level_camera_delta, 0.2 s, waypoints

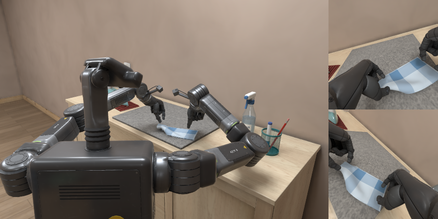R 116 487 1091, -21 98 6, 32 1 95, 14, tips 15 27 124, 15 68 126, 6 43 75, -10 40 66, -21 39 60. L -22 485 1162, 26 96 -12, -41 0 -91, 15, tips 15 -26 124, 15 -67 125, 6 -44 75, -10 -40 66, -22 -39 60. Camera 566, -1 35 94, 100 2 0

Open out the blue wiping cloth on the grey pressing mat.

R501509500500500500499t500500500i500500500m500500500r500500500l500500500 L500505499500502500501t500500500i500500500m500500500r500500500l501500500
